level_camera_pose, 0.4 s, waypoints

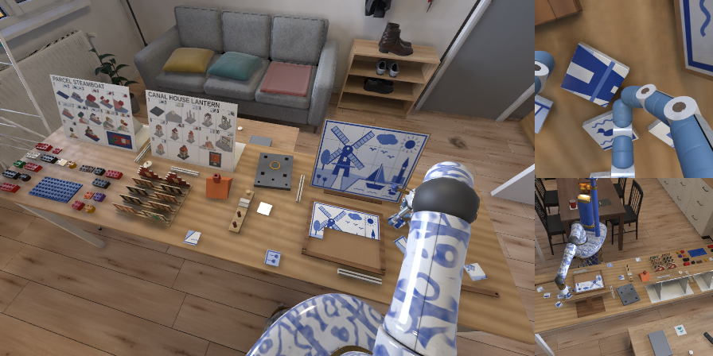R 533 759 384, -1 100 0, 87 1 49, 40, tips 0 -71 147, 6 2 146, -6 2 146. Base. Head 45 54. Camera 789, 0 81 59, 100 0 0
R633690346499600500587501549040t500500500i500500500m500500500 B500500500 E500500

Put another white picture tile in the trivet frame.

R634694346500600500587500550025t500499500i495499498m505499498 E499500
